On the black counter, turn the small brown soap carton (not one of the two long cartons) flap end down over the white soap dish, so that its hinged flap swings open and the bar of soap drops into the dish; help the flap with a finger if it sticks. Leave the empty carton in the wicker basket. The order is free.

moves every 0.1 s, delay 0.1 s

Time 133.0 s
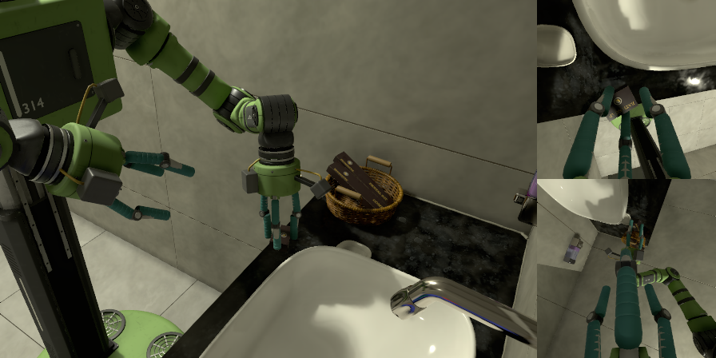C534 R472581371566561544429570509066e389592318 L511629402507596474488474404043e488602479

R523516528478496499500 L513473498503478505500e524471492
R522516527479497499500 L513474498503478504500e522470492
R522515527479496499500 L513474498504478504500e521469491
R522515527479496500500 L513475497503478504500e519468491
R522515526478496500500 L513477497503478504500e517468490
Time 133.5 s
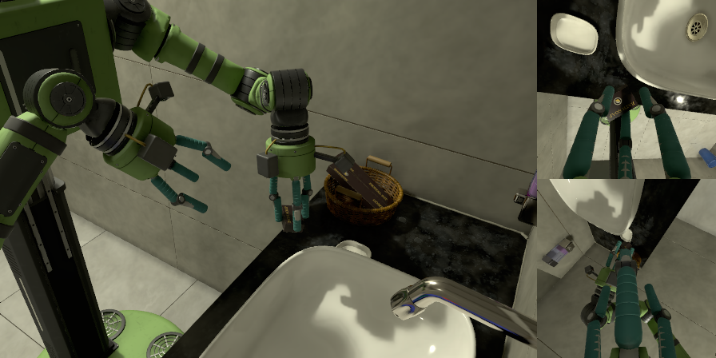C534 R483588383564572526430569481066e410588325 L517617401508598481523480405043e498588475

R522515525478496500500 L513479497503479504500e515468491
R521515524478496499500 L512481497503479504500e513469490
R521514524478496499500 L512482497503478504500e512469490
R520514523478496499500e535475523 L511485496503478504500e510470490
R520513521479496499500e533467521 L511487497504478504500e509471490
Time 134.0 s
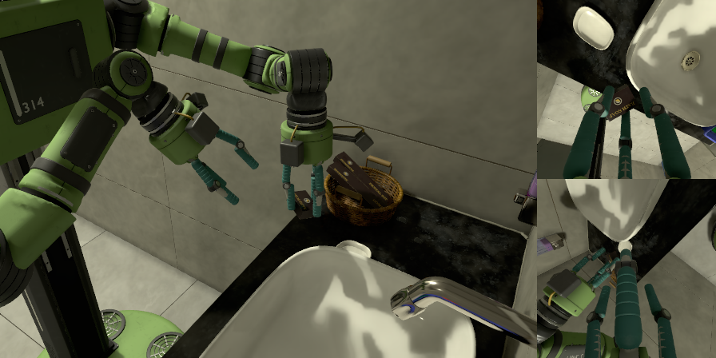C534 R493595395563577503432558454066e428581336 L522609400507599489555487417043e504574470

R520514518479497499500e531463521 L510490497503479504500e506474490
R520514517479496500500e528466525 L510492497503478504500e505478490
R519514516479496500500e526468529 L508495497503478504500e503481490
R518513514479496500500e523469530 L507499498503478504500e502487488
R517512511479496499500e520471531 L506502498503479504500
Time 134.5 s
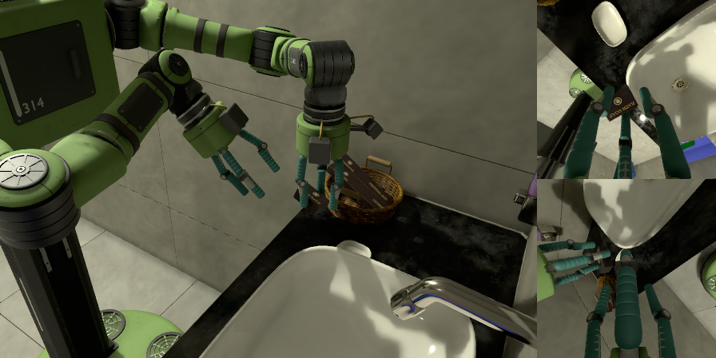C534 R502602402564574481435539434066e441566348 L527605398503600496580496440043e506564466

R517512508478496499500 L505506498503479504500
R516511506479496500500 L504508499504479504500
R515511504485497500500 L503509499503483503500
R512509503492498500500 L501509500502487502500
R507507501 L500506500501493501500
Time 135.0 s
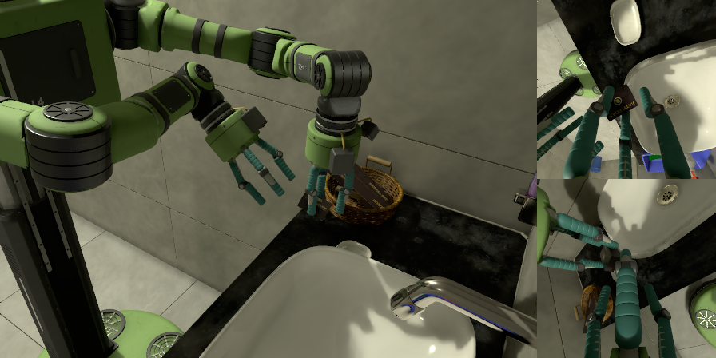C534 R509607405566567465439519423066e446560360 L528609398497600501594503466043e505565461

hold
hold
R500500500
hold
R501501500
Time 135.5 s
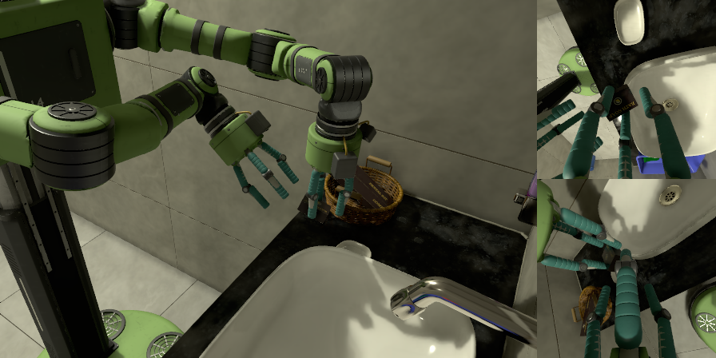C534 R509608405566567465439519423066e446561360 L528609398497600501595503469043e505565461

R505505498
R509510495
R511512494
R509511495
R506507497
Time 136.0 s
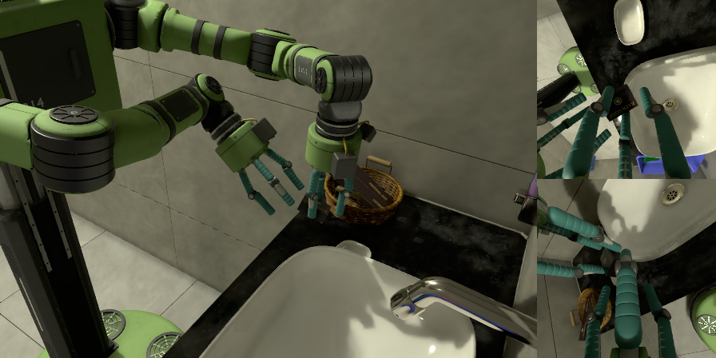C534 R513611403566567465439519423066e446562361 L528609398497600501595503468043e505565461

R504504498
R502502499
hold
hold
R500500500500500500472
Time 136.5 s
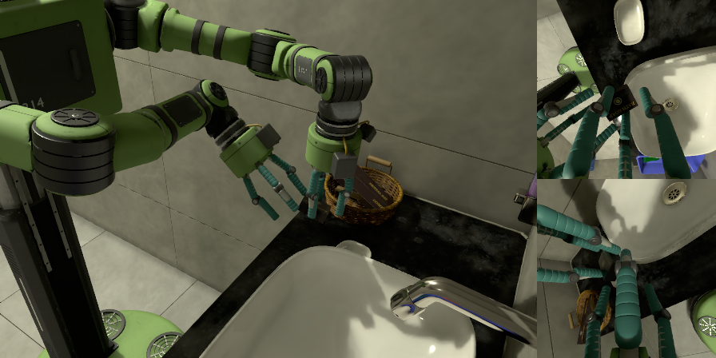C534 R514613402566567465439519423066e446563361 L528609398497600501595503468043e505565461

hold
hold
hold
hold
R497499501
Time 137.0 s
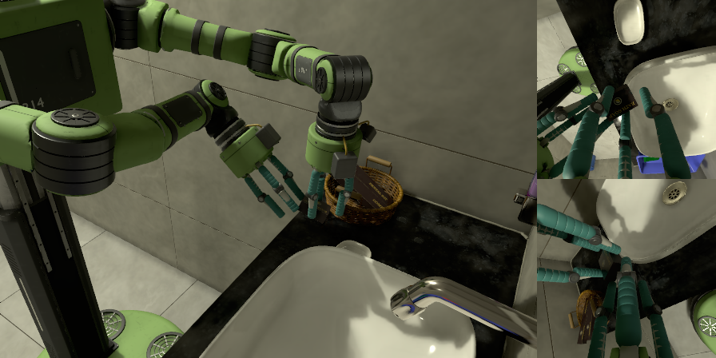C534 R514612403566567465439519423042e446563361 L528609398497600501595503468044e505565461

R493497502500500500495
R492497503
R492497503 L502500500
R492497504
R493498504
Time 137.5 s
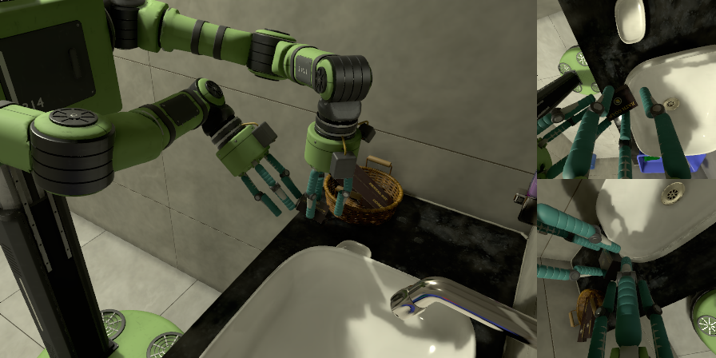C534 R511612403566567465440519423037e446562360 L528609398497600501595504469043e505565461

R496498502
R497499501
hold
hold
hold
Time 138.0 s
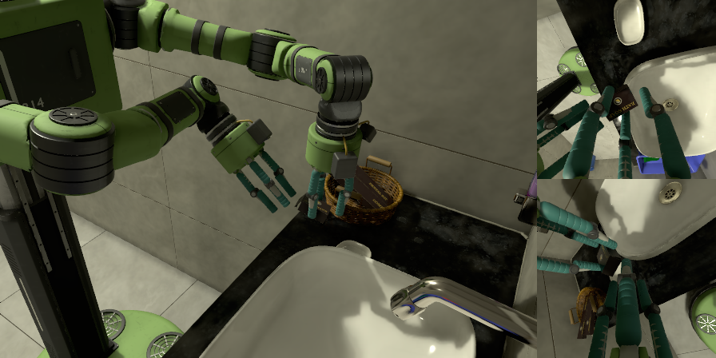C534 R510611404566567465439519423037e446562360 L528609398497600501595503468043e505565461

R500500500500500500529
hold
hold
hold
hold
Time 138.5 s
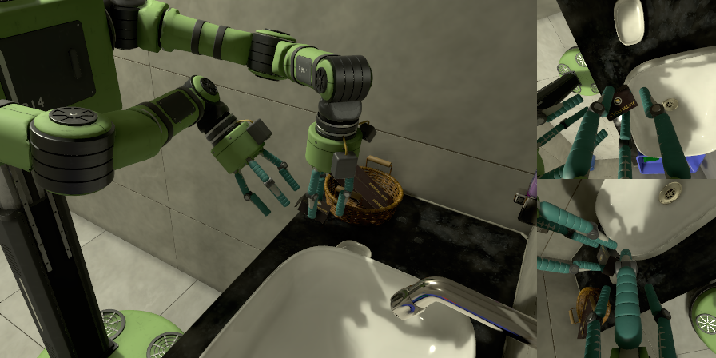C534 R510611404566567465439519423066e446562360 L528609398497600501595503468043e505565461

hold
R502500500
R505499499
R508499498
R509501497
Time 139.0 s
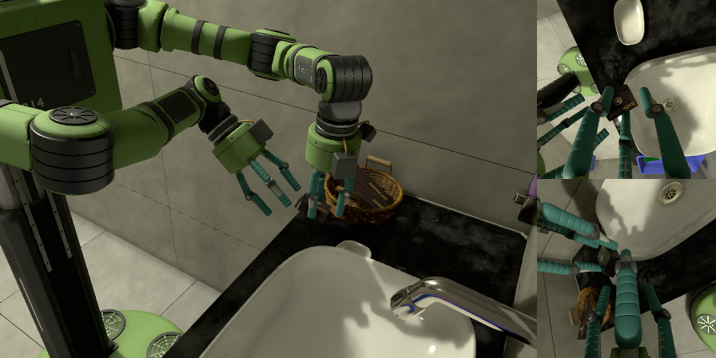C534 R511611404566567465439519423066e446562360 L528609398497600501595503468043e505565461

R507503497
R505504498
hold
hold
hold
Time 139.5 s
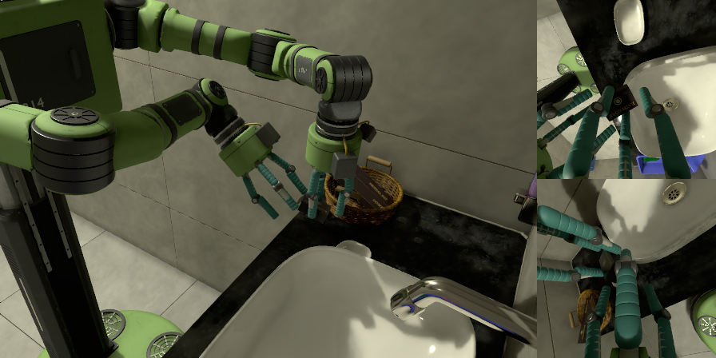C534 R514612403566567465439519423066e446562360 L528609398497600501595503468043e505565461

R500500500500500500474
hold
hold
hold
hold
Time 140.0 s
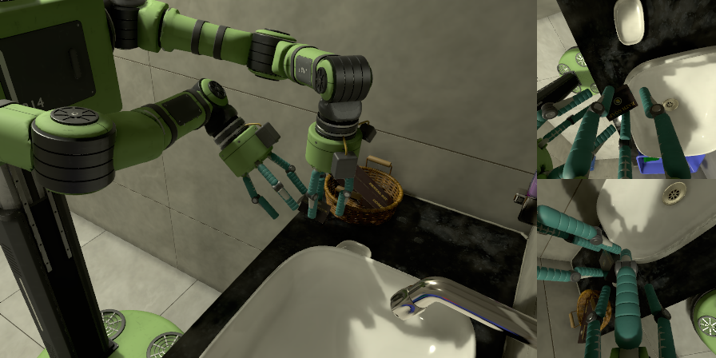C534 R514612403566567465439519423056e446562360 L528609398497600501595503468043e505565461

hold
hold
hold
R499500500500500500497
R498500500
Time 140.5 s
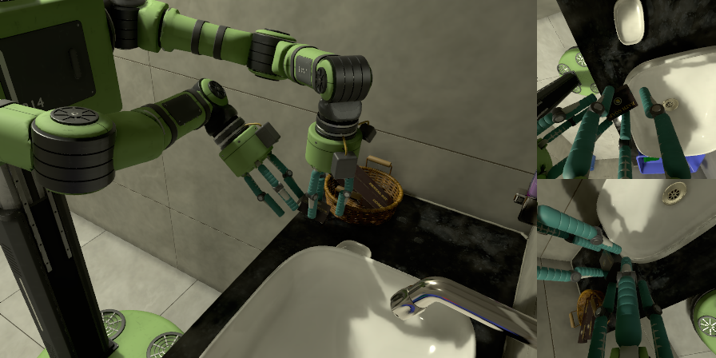C534 R514612403566567465440519423042e446562360 L528609398497600501595503468043e505565461

R496499501
R494498502
R494495503
R494492504
R496490504
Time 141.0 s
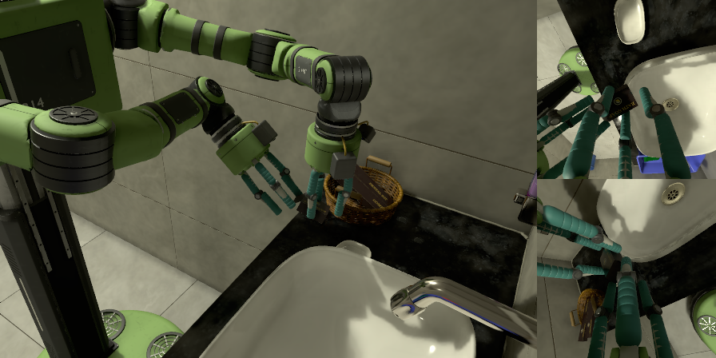C534 R512611403566567465440519423042e446561360 L528609398496600501595504468043e505566461

R498488504
R501488503
R503488502
R503490501500500500516
R502492501
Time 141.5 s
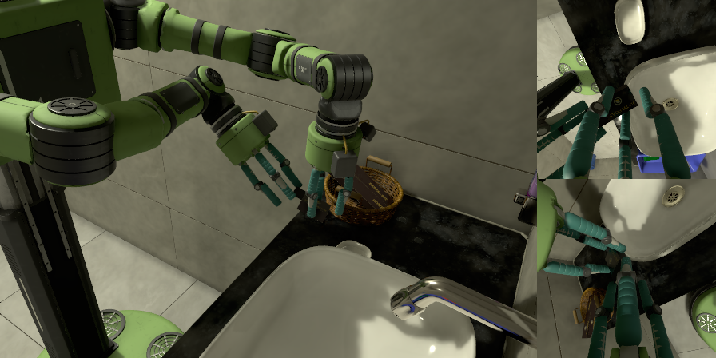C534 R513606404565567465439519423044e447559361 L528609398496600501595504468043e505565461

hold
R500499501499500499500
R498500501499500499508
R494498502
R491497503
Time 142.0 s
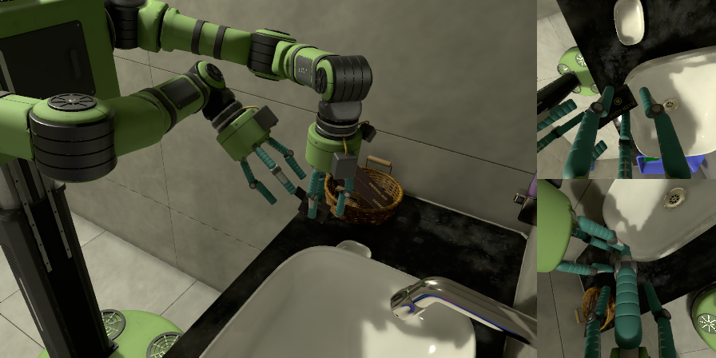C534 R512605405566566465439519423066e447558361 L528609398497600501595503468043e505565461

R489496504
R490497503
R494498502
hold
hold
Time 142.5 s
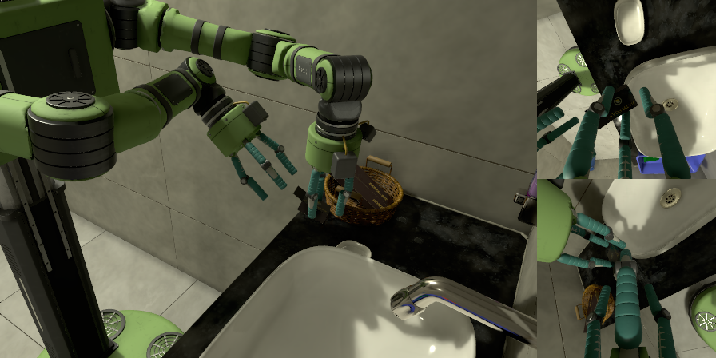C534 R509604406566566465439519423066e447558361 L528609398497600501595503468043e505565461

R489495502e500495499 L511506503498503497500
R479492504e500485497 L522513507495506495500
R475494503e500483496 L534525514493510491500
R481500500e500486496 L539533518491512489500
R490502498 L540540521490513488500
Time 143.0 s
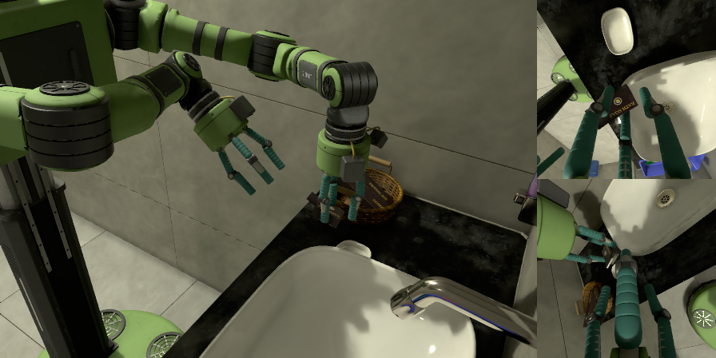C534 R501602407566566465440519423066e447553360 L538617401505600494591493459043e505569467

L538543521489514488500
L533546519489514487500
L528546516489514487500
L523543510490513488500
L518539504491512489500
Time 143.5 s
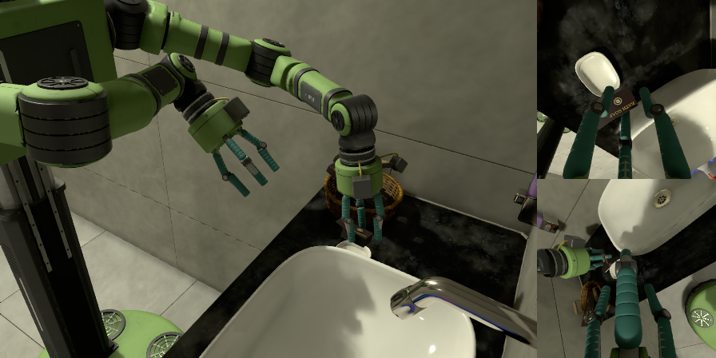C534 R500602406566566465439519423066e447552359 L553637409520595475577469444043e502578481

L513529499493509491500
L507519497495506494500
L504508498497503497500
hold
hold
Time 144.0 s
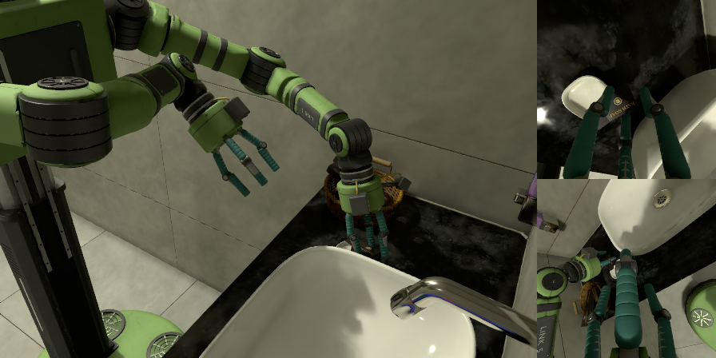C534 R500602406566566465439519423066e447552360 L556645409525591466568459440043e500582483

hold
L499501500495501496500
L499501501490502491500
L497501503486502487500
L497499504483503486500
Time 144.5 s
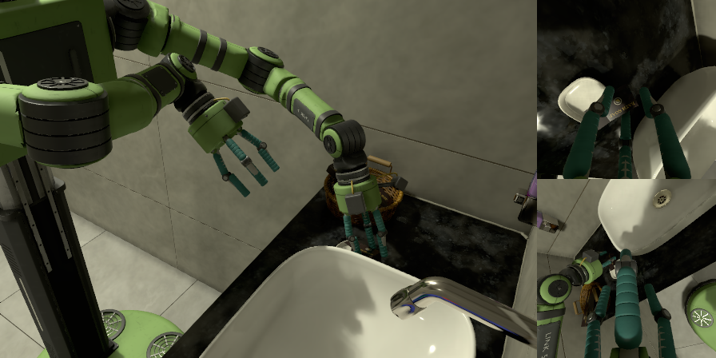C534 R500602406566566465439519423066e447552360 L556645409532585457563447443043e498584489

L496499504482503485500
L496500504482503485500
L495499504482502485500
L495499504482502485500
L495498504481502485500
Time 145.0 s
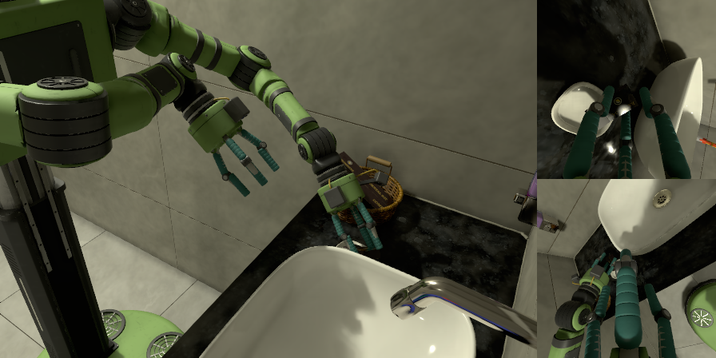C534 R500602406566566465439519423066e447552360 L554645411547560436546421460043e490589503

L495496504482503485500
L497490503484502486500
L499483501487501488500
L500478499490500492500
L501478499493500494500
